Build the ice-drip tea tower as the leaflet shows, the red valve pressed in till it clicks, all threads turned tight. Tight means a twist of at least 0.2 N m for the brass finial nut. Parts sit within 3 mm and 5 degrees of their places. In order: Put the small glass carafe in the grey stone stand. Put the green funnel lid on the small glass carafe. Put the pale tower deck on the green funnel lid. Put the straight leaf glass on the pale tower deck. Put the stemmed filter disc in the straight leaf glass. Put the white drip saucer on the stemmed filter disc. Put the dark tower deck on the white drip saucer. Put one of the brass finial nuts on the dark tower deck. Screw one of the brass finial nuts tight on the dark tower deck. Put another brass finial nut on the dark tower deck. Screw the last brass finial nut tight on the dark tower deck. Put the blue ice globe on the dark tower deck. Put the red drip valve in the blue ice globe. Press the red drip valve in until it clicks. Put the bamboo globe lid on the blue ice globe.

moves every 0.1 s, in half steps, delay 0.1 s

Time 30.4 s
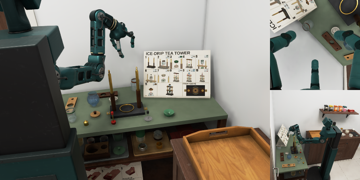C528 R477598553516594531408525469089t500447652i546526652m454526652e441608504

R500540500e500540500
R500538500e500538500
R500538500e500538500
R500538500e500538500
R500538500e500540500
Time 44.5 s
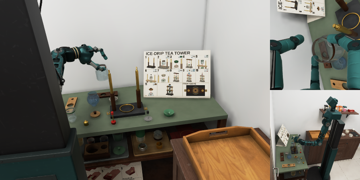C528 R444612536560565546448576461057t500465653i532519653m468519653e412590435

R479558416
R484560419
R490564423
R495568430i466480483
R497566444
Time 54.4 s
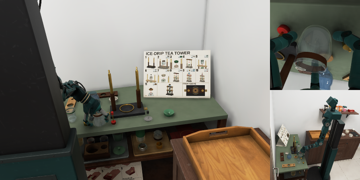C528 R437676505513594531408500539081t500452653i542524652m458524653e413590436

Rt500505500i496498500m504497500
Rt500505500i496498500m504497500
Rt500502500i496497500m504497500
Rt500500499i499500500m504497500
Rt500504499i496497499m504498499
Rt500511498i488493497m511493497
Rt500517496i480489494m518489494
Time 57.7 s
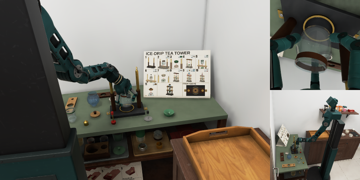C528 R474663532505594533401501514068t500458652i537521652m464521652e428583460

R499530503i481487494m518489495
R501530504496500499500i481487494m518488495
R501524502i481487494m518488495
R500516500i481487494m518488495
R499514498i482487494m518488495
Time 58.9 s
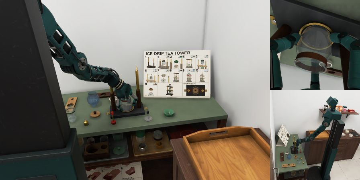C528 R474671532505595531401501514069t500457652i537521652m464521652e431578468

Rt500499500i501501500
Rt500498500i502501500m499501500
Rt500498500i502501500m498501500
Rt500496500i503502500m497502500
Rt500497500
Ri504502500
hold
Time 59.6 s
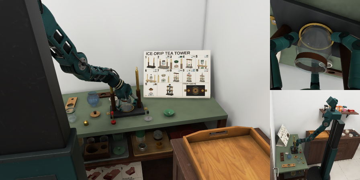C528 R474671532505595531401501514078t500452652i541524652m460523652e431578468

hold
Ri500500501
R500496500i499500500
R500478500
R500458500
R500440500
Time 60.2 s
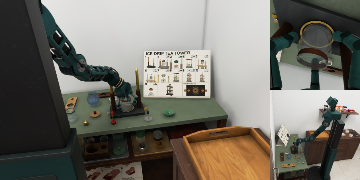C528 R474665532505595531401501515079t500452652i542524652m459523652e429581464

R500428500
R497432499
R497446499501498502500
R500470500
hold
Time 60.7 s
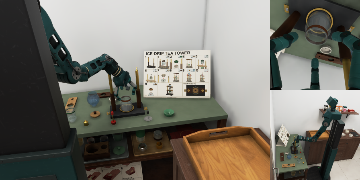C528 R474651532505595531401500514079t500452652i542524652m459523652e426584458

hold
R501500502
hold
hold
R516486484t500502500i497498500m503498500
R534472469497498497500t500506499i492495499m508496499
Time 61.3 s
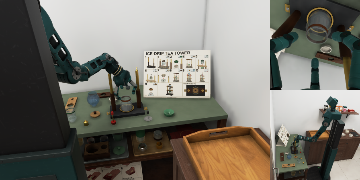C528 R475650531504595531401500514078t500452652i541524652m460523652e427584457

R553460456494494489500t500501500i499500500m500500501
R563450450492488484500
R569448450490484478500
R572446458488482472500m498501500
R575446465490480476500
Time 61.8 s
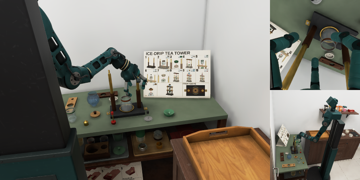C528 R495636517519595524402519499076t500454652i540523652m460523653e428586450

R581446476490478482500
R586446487490476489500
R588446497489476493500
R589448507484476503500
R591448513477476514500
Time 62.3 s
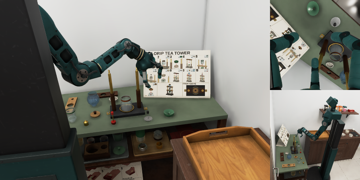C528 R516623515519596518405523477077t500453652i540523652m460523653e441581456

R588450516474478522500
R581452512473482524500
R561460506481488519500
R540470501491494510500
R518484498495498504500
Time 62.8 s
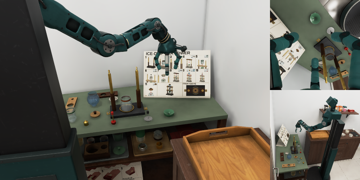C528 R535612517500600501408500461077t500453652i540523652m460523653e466558469

hold
hold
hold
hold
hold
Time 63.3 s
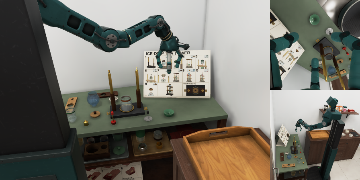C528 R535611517500600500408500461077t500453652i540523652m460523653e467557470

R500500500
R501500502
hold
hold
R500502500
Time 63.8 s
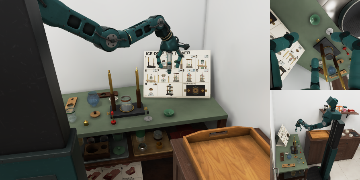C528 R535611517500600500408500461077t500453652i540523652m460523653e467556470

hold
R499502498
R499508498e497512499
R500518500e499522498
R500528500e500530500
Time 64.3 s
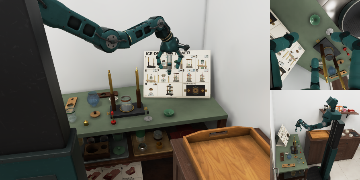C528 R535614517500600500408500461077t500453652i540523652m460523653e467559470

R501536502e500536500
R500546500e498544501
R500552500e497546499
R500556500e497546499
R500548500e497546499
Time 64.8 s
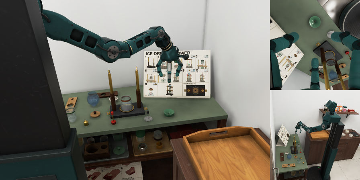C528 R535628517500600500408500461077t500453652i540523652m460523653e467570470

R500544500e497546499
R498544501e497546499
R498544501e498544501
R500542500e500544500
R500544500e500544500
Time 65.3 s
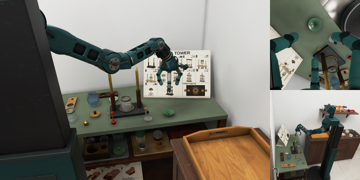C528 R535639517500600500408500461077t500453652i540523652m460523653e467582470

R500544500e500544500
R500544500e500544500
R500544500e499544498
R500542500e499544498
R500542500e500544500
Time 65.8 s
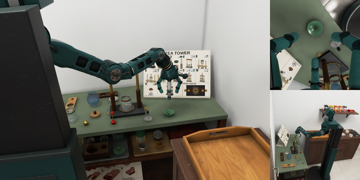C528 R535652517500600500408500461077t500453652i540523652m460523653e467594470

R500542500e500546500
R500544500e499546498
R500544500e497546499
R500546500e499546498
R500546500e499546498
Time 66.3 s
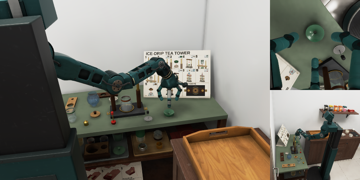C528 R535663517500600500408500461077t500453652i540523652m460523653e467607470

R500542500e500546500
R500532500e500544500
R500522500e500534500
R500512500
hold
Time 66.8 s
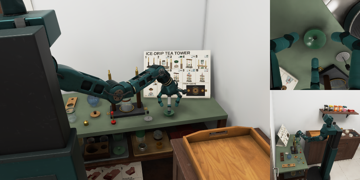C528 R535671517500600500408500461077t500453652i540523652m460523653e467616470

hold
hold
R498524501t500501500i499499500m502499500
R497544503499498498500t500503500i497498500m503498500
R497544503t500508499i490494499m510494498
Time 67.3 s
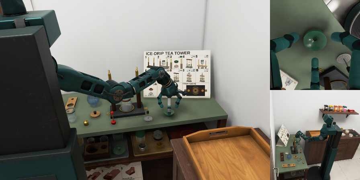C528 R535675517500600500408500461075t500454652i539523652m461523653e466616470

R498532501t500502500i498499500m502499500
R500516500m499501500
hold
hold
hold
hold
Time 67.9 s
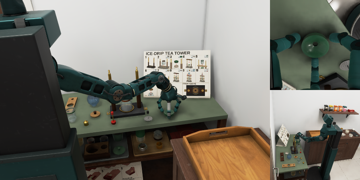C528 R535680518501600500408500461070t500457652i537521652m462522652e466616470

hold
R499500498
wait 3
Rt500505500i496498500m504498500
hold
Ri496498500m504498500
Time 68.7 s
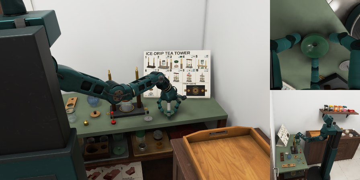C528 R535680517501600500408500461065t500460652i535520652m464521652e466617470

Rt500505500i496498500m504498500
Rt500505500i496498500m504498500
Rt500505500i496498500m504498500
Rt500499500i496498500m504498500
Rt500502499i497498499m503498499
Rt500507498i492495497m508495497
Rt500512497i487492496m513492496
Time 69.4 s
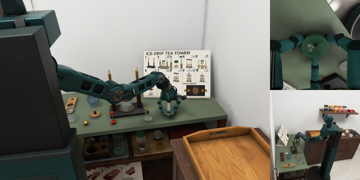C528 R535680517501600500408500461056t500464652i531518652m469518653e466617470

Rt500512497i487492496m514492496
Ri487492496
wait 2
R500494500
R500482500e500482500
R500466500e500464500
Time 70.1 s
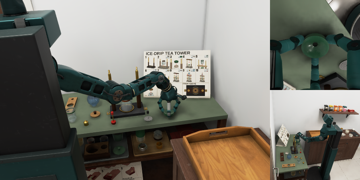C528 R535678517500600500408500460054t500466652i530517652m469518652e466615470

R500456500e500456500
R497460499e500460500
R498472501e500470500
R500490500
hold
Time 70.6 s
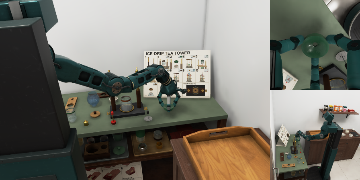C528 R535670517501600500408500461054t500466652i530517652m469518652e466607470

hold
hold
R498470501
R492440503500498500500
R482418508500496500500
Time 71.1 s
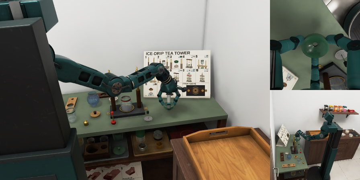C528 R534664518501600500408501460054t500466652i530517652m469518652e466608470

R470408517501496502500
R461408533501494502500
R455412547498494501500
R457416558498494501500
R458418561498492501500
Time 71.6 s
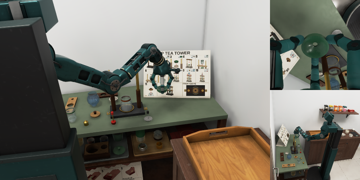C528 R524640528501600500410501455054t500466652i530517652m469518652e463605477

R455420560498492501500
R450420556501492502500
R442420546501492502500
R435420533500492500500
R428424517500492500500
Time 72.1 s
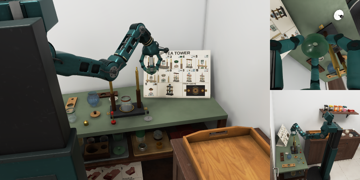C528 R510618541501600500414501449054t500466652i530517652m469518652e459595488

R418432501500492500500i488492496m513491495
R410450485498492501500
R405472476499492503500
R411510470499494503500
R421550468498494501500
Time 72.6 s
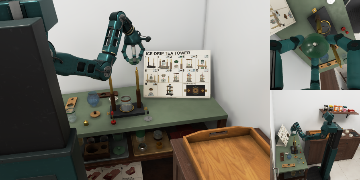C528 R484609537501600501418501442053t500466652i530517652m469518652e449601491

R440582474498494501500i488492496m513491496
R459598480i488492496m513491496
R476606485499498503500i488492496m513491496
R484608491i488492496m513491495
R490604495500498500500i488492496m513491495
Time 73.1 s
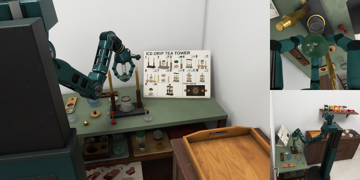C528 R475634533501600500420500440054t500466652i530517652m469518652e438620478

R492596496500498500500i488492496m513491495
R497578497i488492496m513491496
R499554498i488492496m513491496
R500528500i488492496m512491496
R500508500i488492496m513491495
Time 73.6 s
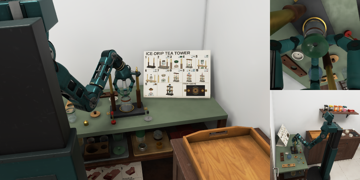C528 R474652532500600500420500440054t500466652i530517652m469518652e434626470

Ri488492496m513491495
Ri488492496m513491495
R500500500i488492496m512491495
R500510500502500499500i488491496m512491496
R500522500i488491496m512491496
R500522500502500499500i488491496m512491496
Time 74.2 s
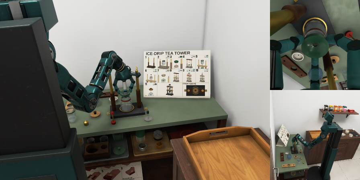C528 R474654532501600500420501440054t500466652i530517652m469518652e433627469

R500514500i488491496m512491496
R500512500i488491496m512491496
R500512500i488491496m512491496
R500508500i488491496m512491496
Ri488491496m512491496
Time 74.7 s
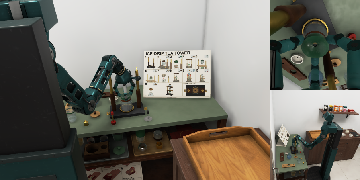C528 R475658532501600501420501440054t500466652i530517652m469518652e433628468

Ri488491496m512491496
Ri488491496m512491496
Rt500508498i491493497m509493497
R500502500t500503499i497498499m503498499
Rt500499500i501500500m499500500
Rt500499500i501501500m499501500
Rt500498500i502501500m499501500
Rt500498500i502501500m498501500
Rt500496500i503502500m497502500
hold
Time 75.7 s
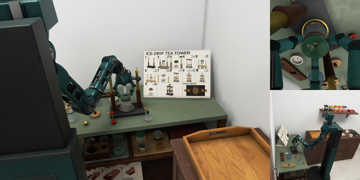C528 R475658532501600501420501440061t500462652i533519652m466519652e433628467

hold
Rt500499500
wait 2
R500496500
R500478500
R500462500
R500472500
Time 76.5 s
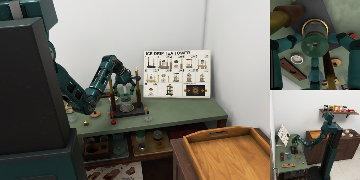C528 R475655532501600501420502440065t500459652i535520652m465520652e433627469

R500490500
hold
hold
R498472501t500497500i503502500m498501500
R498440501t500491500i508505500m493504500
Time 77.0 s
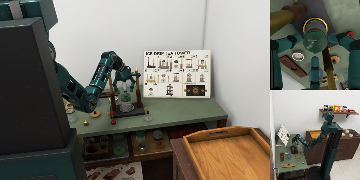C528 R474650532501600501420502440066t500459652i535520652m464521652e434626470

R497414503500504500500t500486500i512507500m488507500
R496398508502510499500t500484500i514508500m486508500
R493392511511522494500
R488396515520536491500
R483408519531540491500
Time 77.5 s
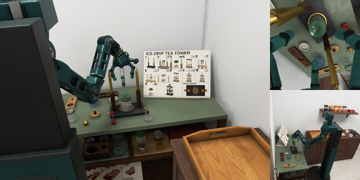C528 R473626534505600507414508450100t500441652i550529652m450529652e436618482

R483420523537540491500
R480434528540540492500
R476446536541538496500
R474458541542536500500
R471470544544534504500
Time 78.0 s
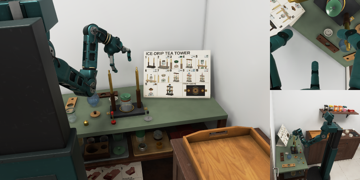C528 R468607543519590538403524491102t500441652i551529652m449529652e430615487

R468484549544532510500
R467494552545530514500
R467506552543530521500
R469514551543530525500
R468518554540530530500
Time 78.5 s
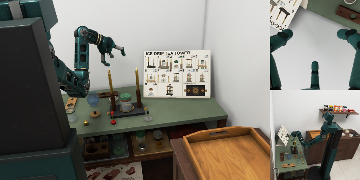C528 R460604557524572565404506528102t500441652i551529652m449529652e422618486

R468522554535528534500
R468524554528528539500
R467524556523528543500
R468526554518528547500
R467528552515526548500
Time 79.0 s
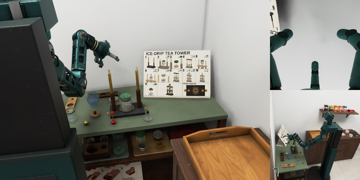C528 R450611574521559578424460551102t500441652i551529652m449529652e419615489

R465526550515526548500
R464528549513528550500
R461534541511526551500
R458534536511526549500
R454536527509526550500
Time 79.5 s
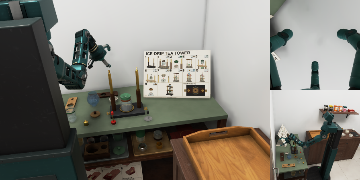C528 R440620586515558580465427559102t500441652i551529652m449529652e419609495

R452540515507524551500
R450542503507526551500
R449542494505526551500
R449542486501526551500
R450542479496526550500
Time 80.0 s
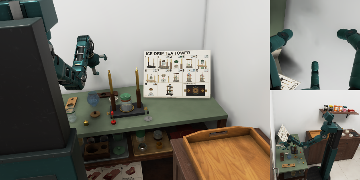C528 R427630587508558581512419557102t500441652i551529652m449529652e419612492

R453538474491526548500
R454536472482528546500
R455534469475528543500
R458532470471528540500
R460532470468530535500
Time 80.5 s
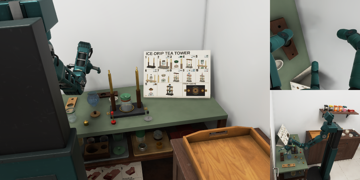C528 R412642579501574568562447557102t500441652i551529652m449529652e418615489

R460532470464530530500
R459534468461532527500
R459534468459534523500
R459534468460534518500
R458536466458536515500
